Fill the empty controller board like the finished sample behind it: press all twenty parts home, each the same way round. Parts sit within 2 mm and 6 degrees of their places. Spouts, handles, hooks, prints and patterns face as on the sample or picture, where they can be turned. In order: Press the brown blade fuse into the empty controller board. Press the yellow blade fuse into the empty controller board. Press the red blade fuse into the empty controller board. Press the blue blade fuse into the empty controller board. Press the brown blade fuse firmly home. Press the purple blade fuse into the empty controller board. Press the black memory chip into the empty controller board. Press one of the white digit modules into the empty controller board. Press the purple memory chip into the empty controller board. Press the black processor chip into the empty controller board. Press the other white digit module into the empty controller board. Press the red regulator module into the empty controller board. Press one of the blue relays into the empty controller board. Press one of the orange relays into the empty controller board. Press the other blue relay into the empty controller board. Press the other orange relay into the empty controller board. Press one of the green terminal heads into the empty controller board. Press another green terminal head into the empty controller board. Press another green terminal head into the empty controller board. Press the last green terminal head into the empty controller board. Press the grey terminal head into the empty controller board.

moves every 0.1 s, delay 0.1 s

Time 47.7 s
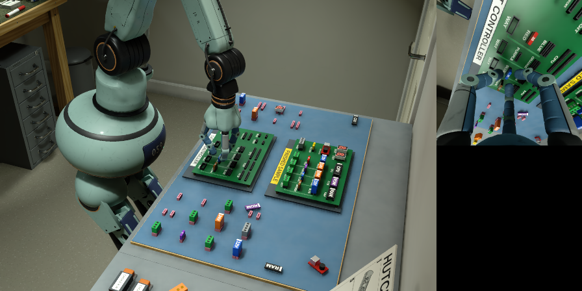C535 R504693518498600501594503466023t500480646i517509646m483510646e467560552

R500493497t500502499i498499499m503498499
R498486493t500506497i492496496m508495496
R494489485500499499500t500502499i497498499m503498499
R492498478t500506498i492496497m508496496
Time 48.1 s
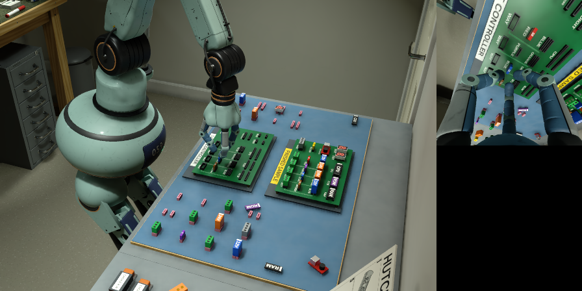C535 R504689516498600501594502466015t500483645i513507644m487507644e465559553

R494507481499500499500t500509496i489494494m511494494
R497511490t500497502i505503502m495503502
R499507497499500499500
hold
